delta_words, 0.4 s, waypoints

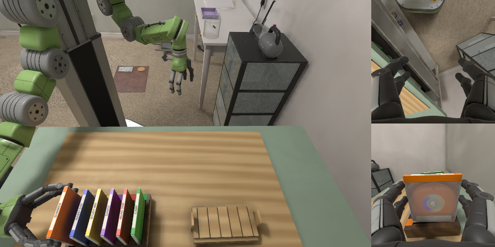R -294 522 150, 100 0 4, 4 6 -100, 112, tips 18 -64 148, 18 63 147, -18 63 147, -18 -64 147. L 5 560 749, 10 99 -4, 47 -1 88, 100, tips 18 59 147, 18 -58 147, -18 -59 147, -18 59 147. Base. Camera 662, 3 75 67, 100 -4 0

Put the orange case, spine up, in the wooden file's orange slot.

R down 14 away 2 tipnear 2 close 15t500511502i500484502m500483502r500519503 L right 0 open 1t500500500i500500500m500500500r500500500 B500500500
